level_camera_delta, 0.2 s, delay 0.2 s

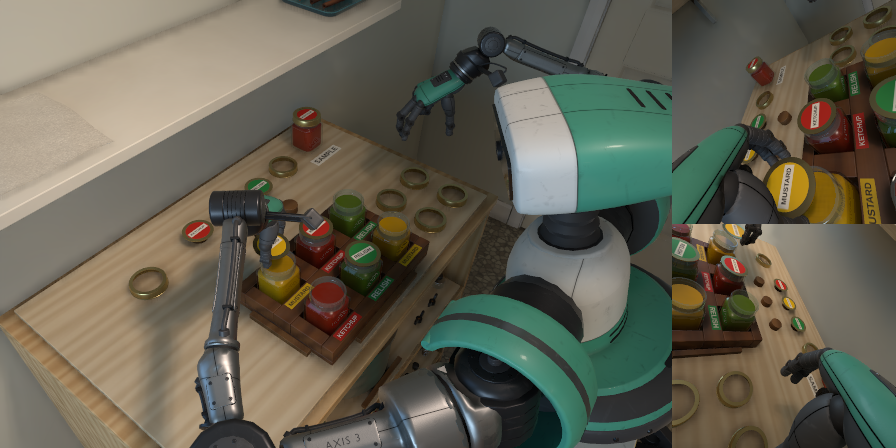R 225 625 960, 0 100 0, -99 0 -16, 89, tips 15 -6 125, 24 99 126, 6 99 126, -10 40 66, -22 39 59. L -89 663 637, 0 100 6, -11 5 -99, 60, tips 15 -10 124, 24 -85 126, 6 -84 126, -10 -41 64, -21 -39 58. Base. Camera 812, 3 69 72, 100 -4 0

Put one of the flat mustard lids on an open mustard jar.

R500500500t500500500i500500500m500500500l500500500 L513502490500500499498t500498500i500502500m500500500r500500501l501500501 B500500500
